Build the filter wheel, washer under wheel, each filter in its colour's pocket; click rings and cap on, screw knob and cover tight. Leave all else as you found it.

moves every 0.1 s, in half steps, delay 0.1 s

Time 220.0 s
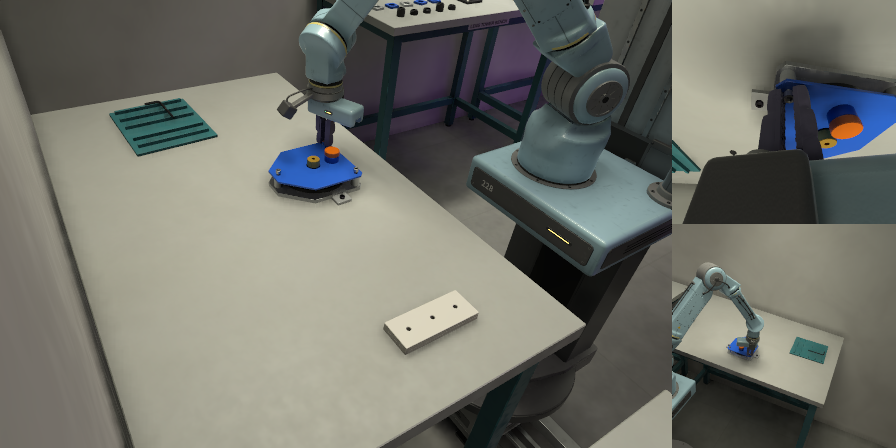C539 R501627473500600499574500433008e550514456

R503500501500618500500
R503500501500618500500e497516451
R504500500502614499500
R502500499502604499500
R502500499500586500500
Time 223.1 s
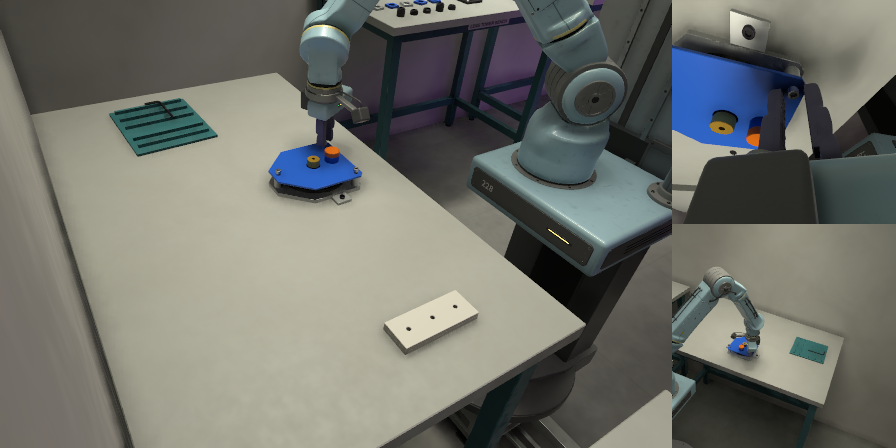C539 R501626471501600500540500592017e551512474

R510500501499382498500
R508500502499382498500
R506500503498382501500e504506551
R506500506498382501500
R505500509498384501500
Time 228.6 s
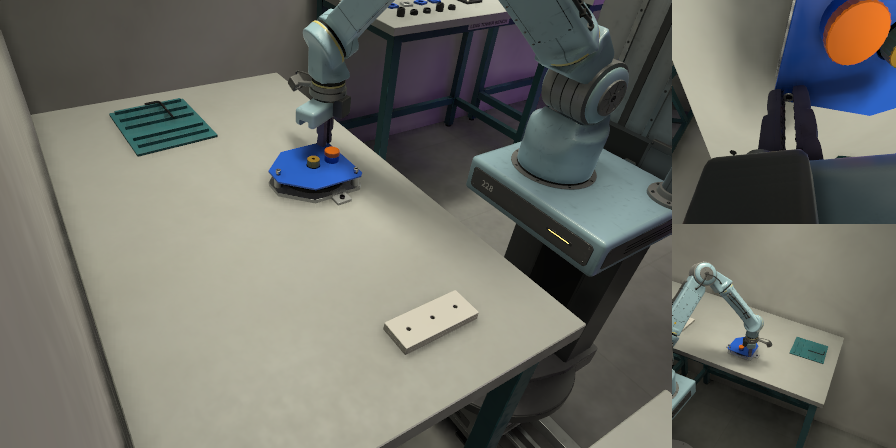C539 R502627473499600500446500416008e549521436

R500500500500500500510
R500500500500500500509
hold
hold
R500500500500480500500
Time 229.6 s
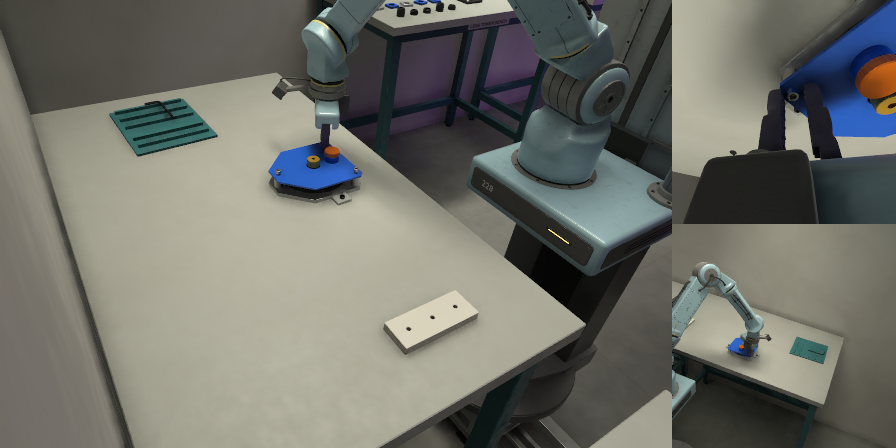C539 R501627475499600500514500401017e550517445

R493498495499382498500
R494500494499382498500
R496502493498382501500
R496500493498382501500
R498498492500382500500
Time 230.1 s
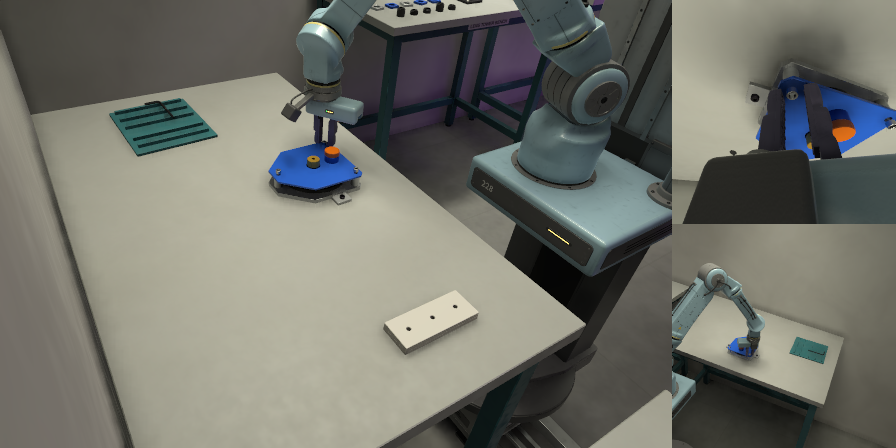C539 R499627473500600499595500469017e550514459

R501500490500382500500
R502500492499382498500
R504500495499384498500e503496545
R506500494500384500500
R509500495498384501500
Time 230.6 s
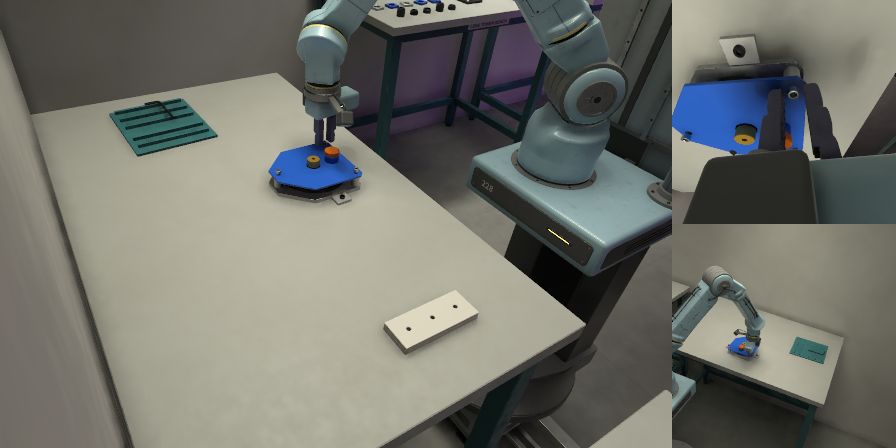C539 R500626471501600500570499571017e551512470

R509500495498382501500
R509500499500380500500
R507500500500382500500
R508500502500384500500
R507500505498384501500
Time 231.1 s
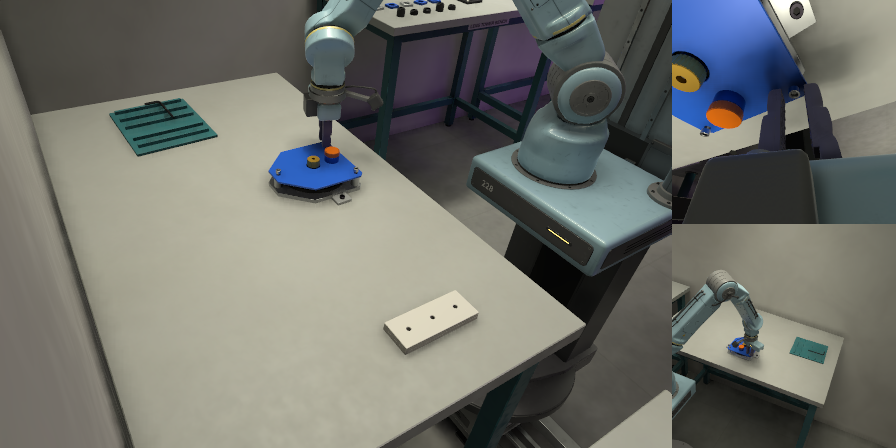C539 R502626470501600501476500597017e552512480

R507500505498380501500e505508553
R504500507500382500500
R502500508500382500500
R502500508500384500500
R501500509499386498500
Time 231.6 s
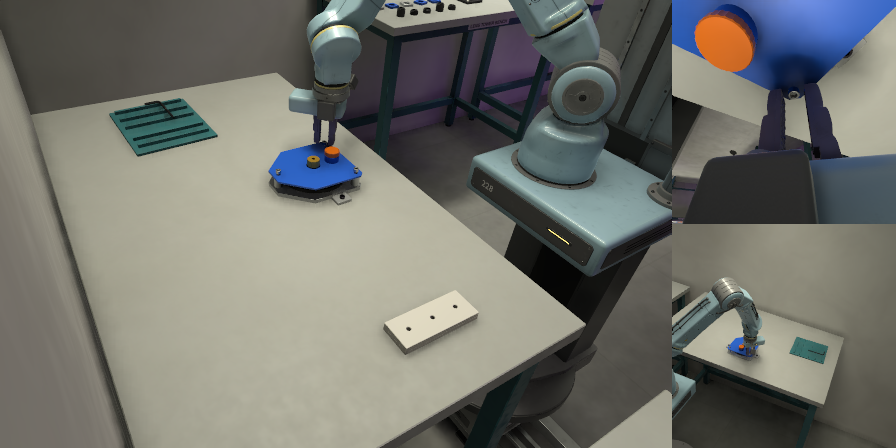C539 R503626472500600501401499511017e553514492

R498500508497388499500
R495500507498390501500
R496500505498394501500
R494500501500402500500
R494502501500420500500e495520531
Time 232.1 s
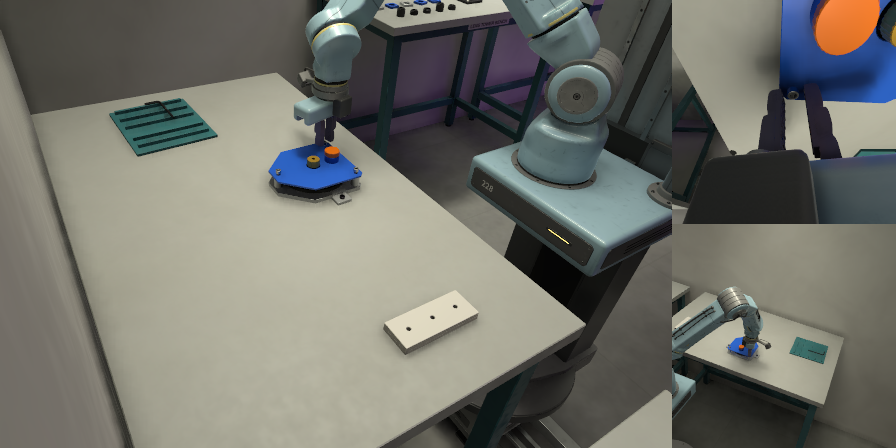C539 R503626474499600500439499421017e553518503

R496504498500456500500
R498502497500486500483
hold
R499500498
hold
hold
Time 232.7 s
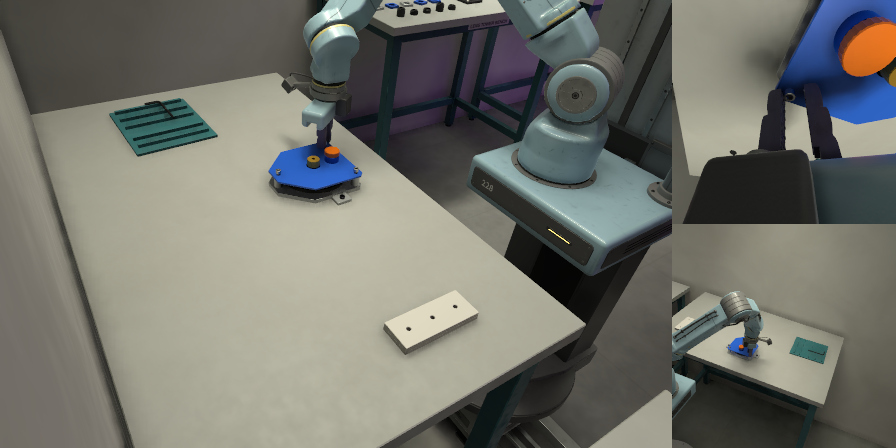C539 R502627474499600500464500407017e552521507

hold
hold
hold
hold
hold
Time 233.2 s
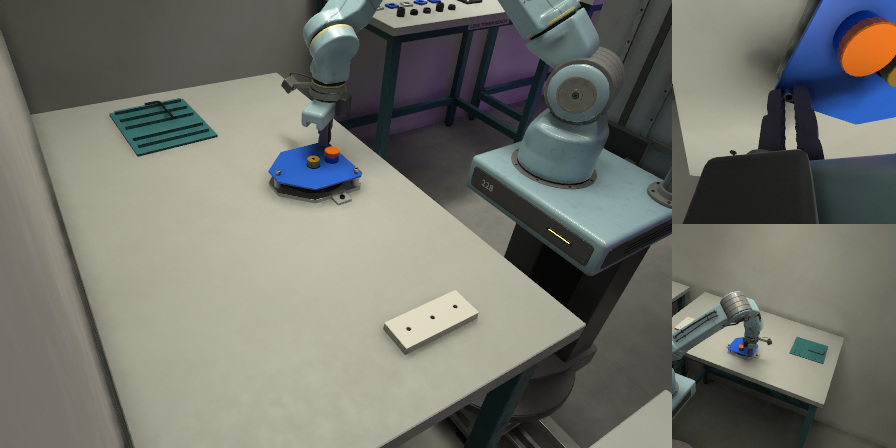C539 R502627474499600500464500407008e552521507

R500500500500510500500
R502500499500544500500
R502500499500578500500
R503500498500596500500
R503500498500604500500
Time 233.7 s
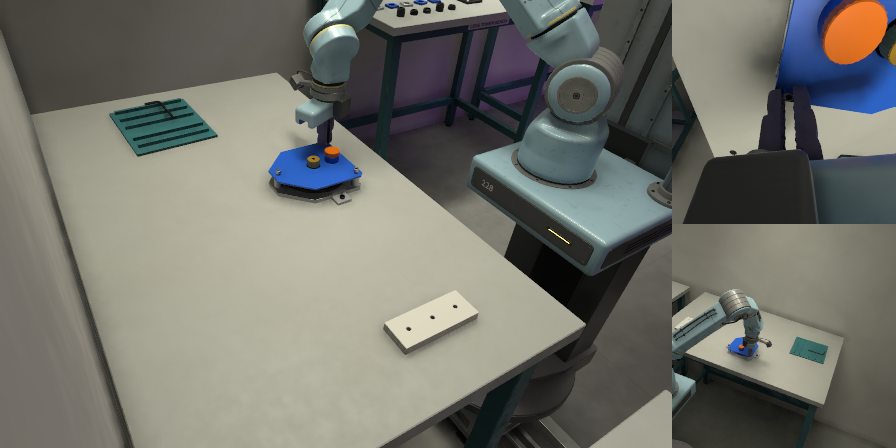C539 R502627473499600500437500422008e552519504

R502500496502610499500
R502500496502612499500
R502502496502616499500
R501502497502616499500e499490462
R501502497502616499500
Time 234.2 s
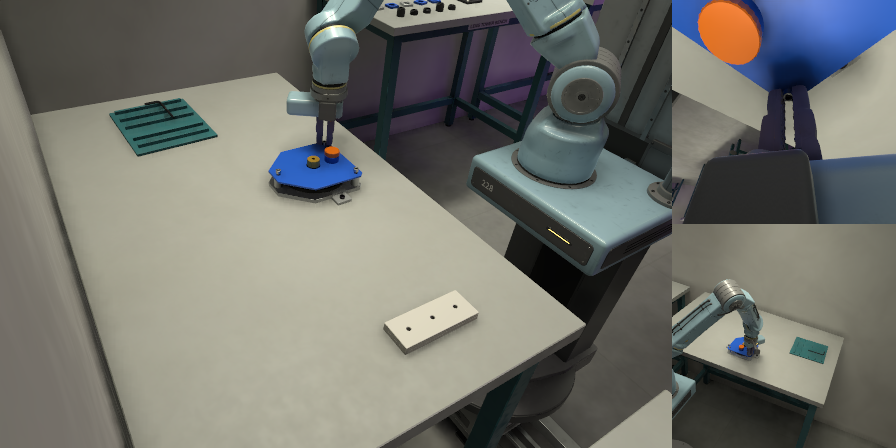C539 R502627472499600500400499504007e552515493

R501502497502620499500
R501502497501620497500
R499502498501618497500
R499502498501620497500
R499502498501620497500
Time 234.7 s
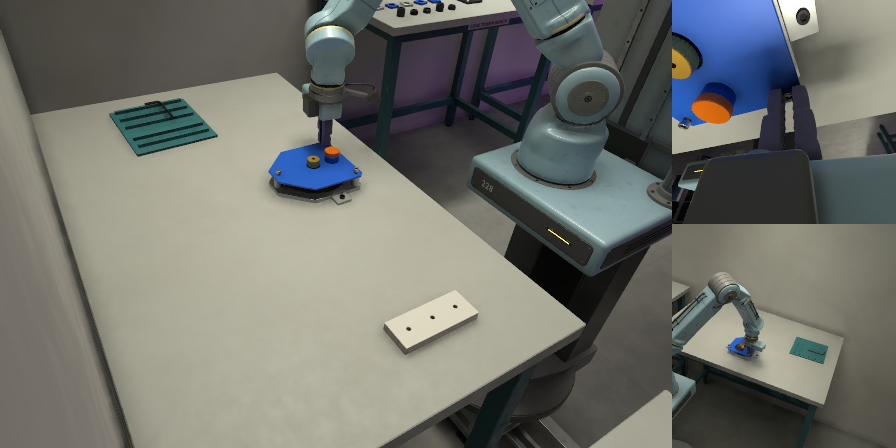C539 R501627472500600500469500595007e552513482

R499502498501618497500
R500502500501618497500e495500464
R498502501501618497500
R498502501501618497500
R500502500502618499500
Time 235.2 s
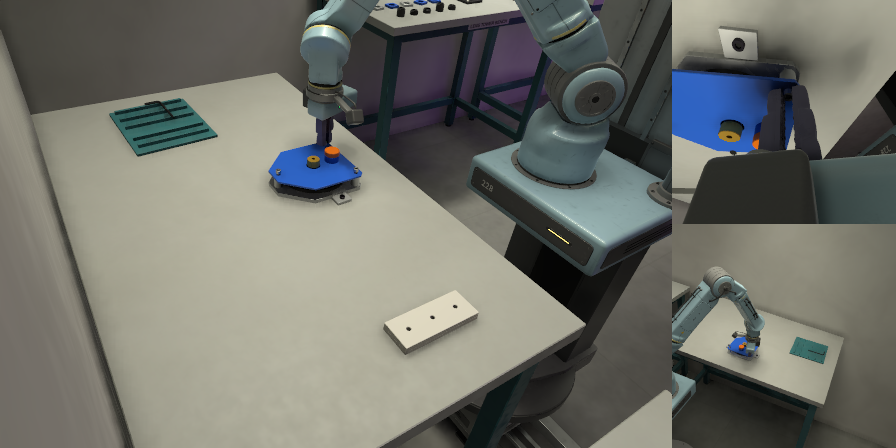C539 R500627472500600500572500569007e551512471

R501502502500618500500
R501502502500616500500
R501502502499618498500e497506463
R501502502500618500500
R503502501500618500500
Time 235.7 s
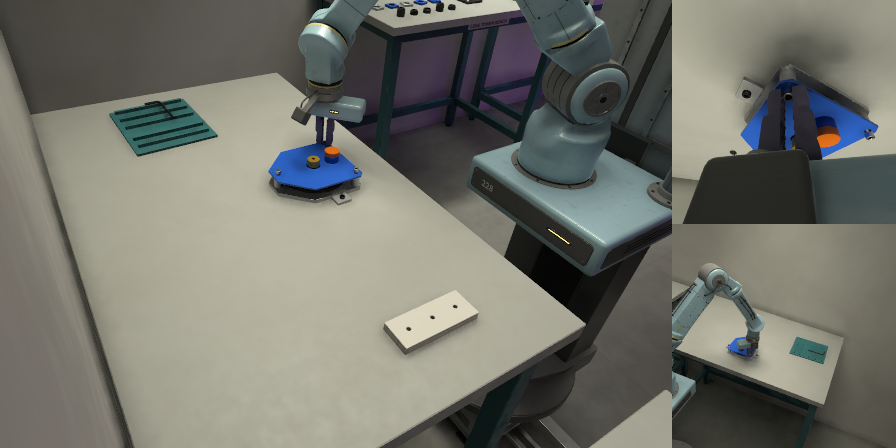C539 R500627473500600499594500466007e551513460

R503502501500620500500
R503502501500618500500
R503502501502618499500e497516451
R503502501502616499500
R503502501500606500500
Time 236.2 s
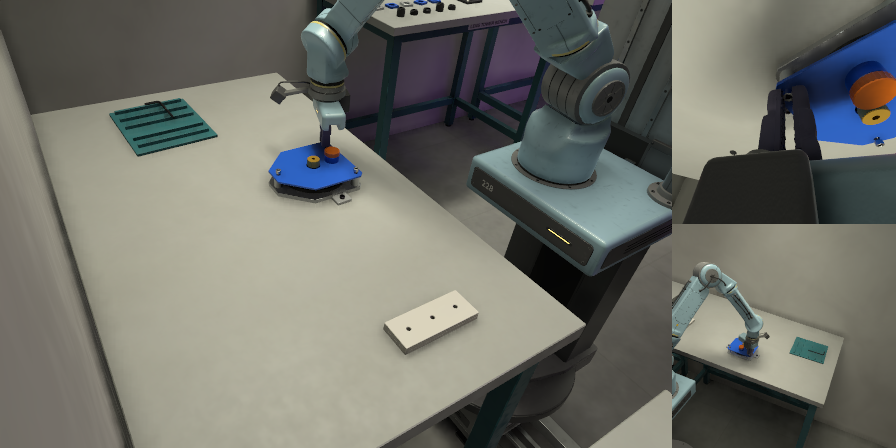C539 R501627474499600500509500400007e550516446

R502502499500592500500
R502502499500558500500
hold
hold
R500502500500502500510
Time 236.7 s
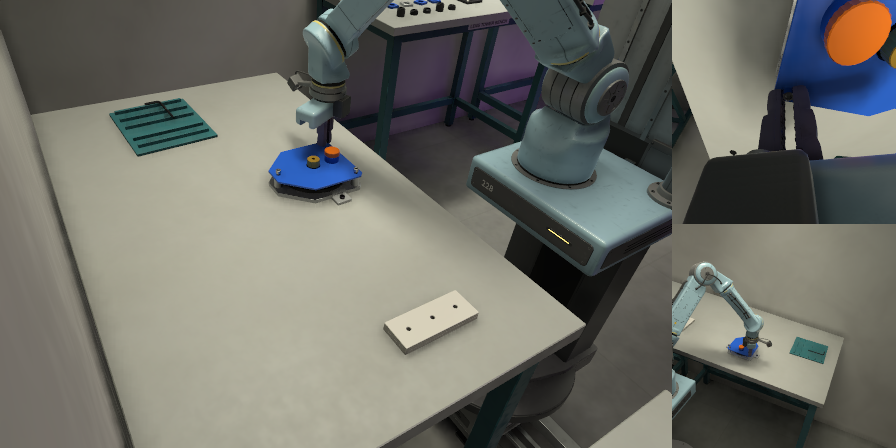C539 R502627473499600500447500415008e550520437

R500502500500502500509
hold
hold
R500500500
R501500502
R505498504
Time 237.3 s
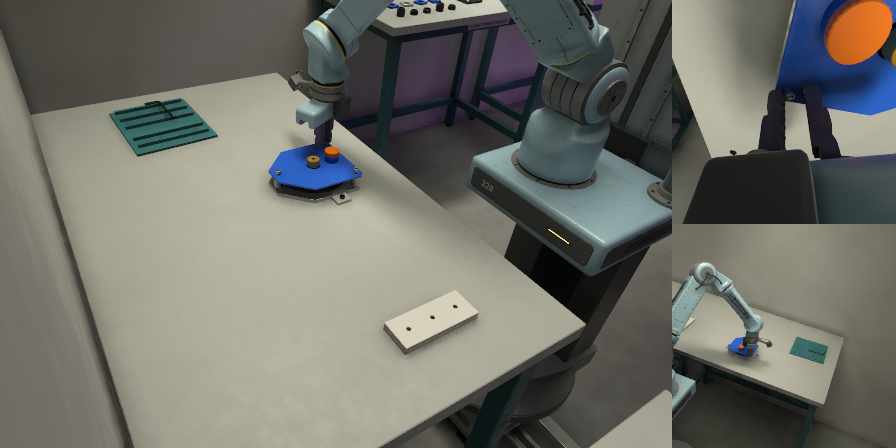C539 R502627474499600500446500416017e550521437

R505492504
R502486503500496500500
R501484497500476500500
R503480494500452500500
R505482493500432500500
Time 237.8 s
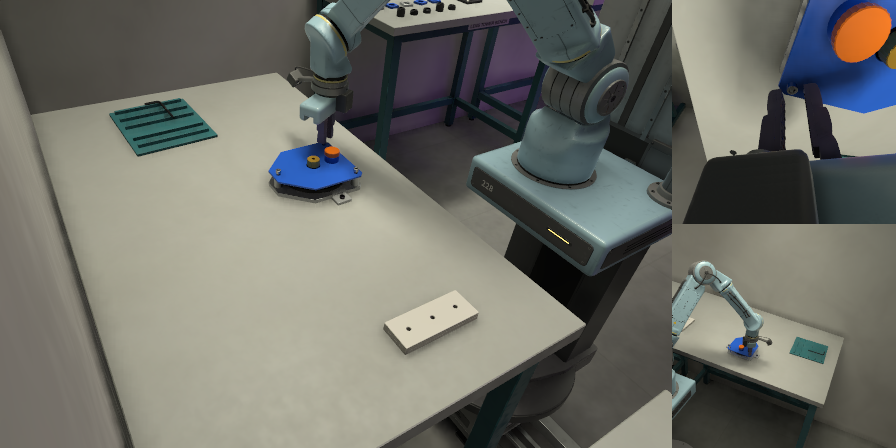C539 R503624474499600500457500410017e551518438

R506486490500420500500
R506490490500416500500
R506492490500416500500
R506494490499416498500e511480540
R507494489499416498500
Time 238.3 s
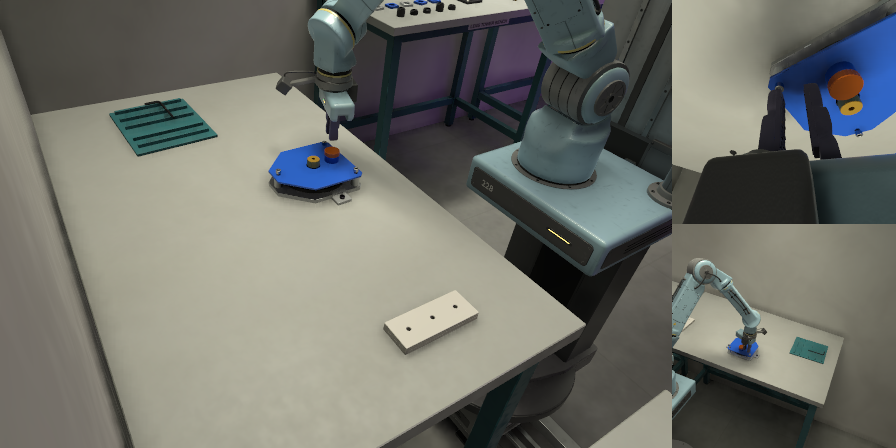C539 R504621471499600500532500405017e556512446

R506492490498418501500
R506494487498416501500
R506496490500416500500
R506498490499416498500
R506496490499418498500
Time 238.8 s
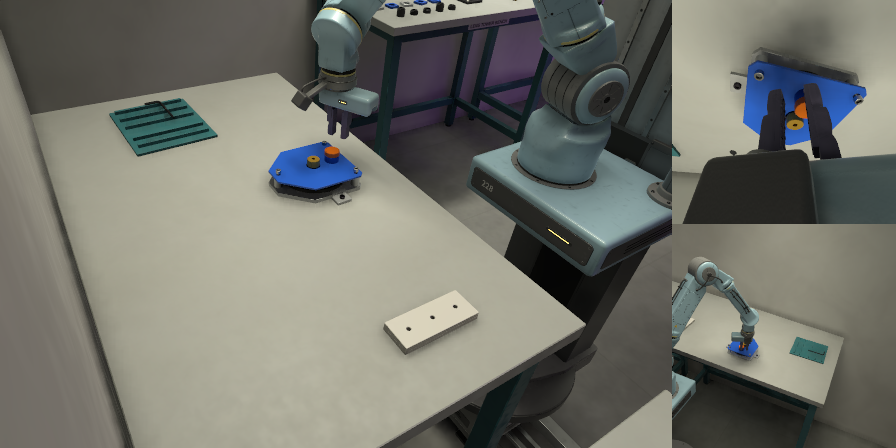C539 R506619468500600499590500456017e558507455

R506496490500416500500
R507498489500416500500
R507498489500416500500
R506496490500416500500
R506498490500416500500
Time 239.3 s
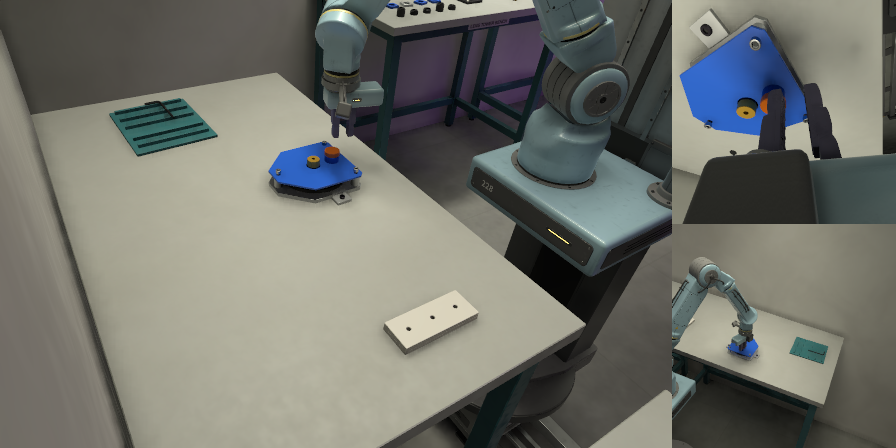C539 R508618465500600500594500534017e560505461

R506500490500416500500
R507498489499416498500
R507498489499416498500
R506500490498416501500e503498529
R506500490498416501500e503498529
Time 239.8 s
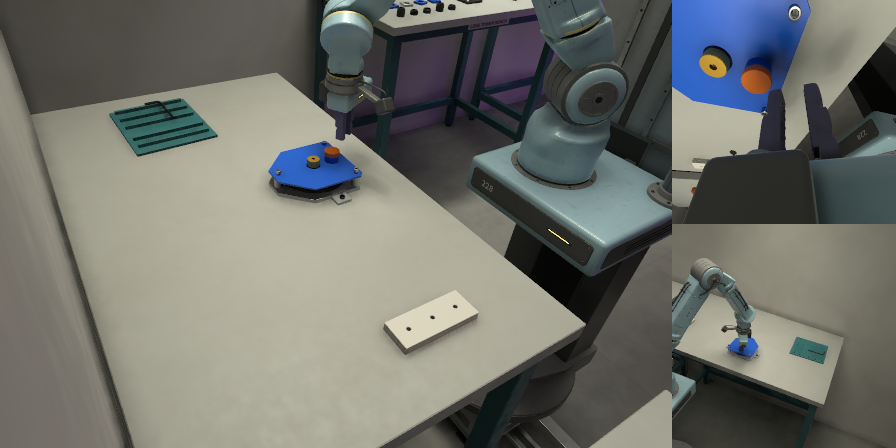C539 R509618462501600500541499591017e561504467

R506498490500416500500e501498525
R507500489500416500500e500500521
R507502489500414500500
R506500490500416500500
R506500490500416500500
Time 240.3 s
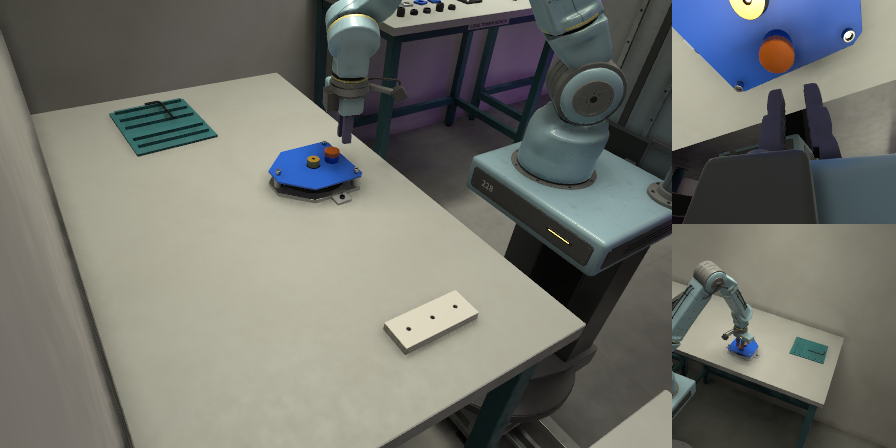C539 R511618459500600501463499593017e561504473

R506502490498416501500
R506502490498418501500
R506502490500416500500
R507502489500416500500
R506504490500416500500
